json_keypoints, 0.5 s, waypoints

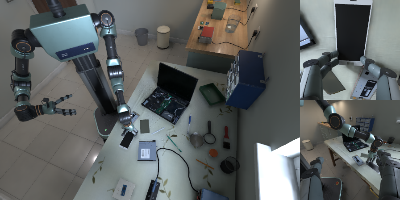R 369 -145 1083, -4 96 -28, 100 6 5, 126, tips 0 -75 146, 12 74 147, -12 74 147. L 558 127 771, 0 0 -100, -76 -65 -1, 52, tips 0 34 145, 12 -35 147, -12 -35 147. Camera 1062 112 1804, -56 21 -80, 42 91 -5
{"right": {"points": [374.0, -259.7, 1116.5, 296.2, -148.7, 1079.5, 441.9, -140.4, 1086.6], "thumb": [0.0, -75.0, 145.5], "index": [11.5, 73.7, 146.7], "middle": [-11.5, 73.9, 146.7]}, "left": {"points": [557.6, 126.0, 891.0, 531.0, 102.9, 770.7, 585.5, 150.1, 771.2], "thumb": [0.0, 34.0, 145.3], "index": [11.5, -35.3, 146.6], "middle": [-11.5, -35.1, 146.7]}}

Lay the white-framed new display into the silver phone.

{"right": {"points": [373.3, -259.8, 1116.9, 295.6, -148.8, 1079.7, 441.3, -140.5, 1086.9], "thumb": [0.0, -74.9, 145.6], "index": [11.5, 73.6, 146.8], "middle": [-11.5, 74.1, 147.1]}, "left": {"points": [557.9, 126.0, 905.7, 536.8, 107.8, 785.5, 580.1, 145.2, 785.8], "thumb": [0.0, 24.7, 143.6], "index": [11.5, -28.3, 145.6], "middle": [-11.5, -28.1, 145.9]}}
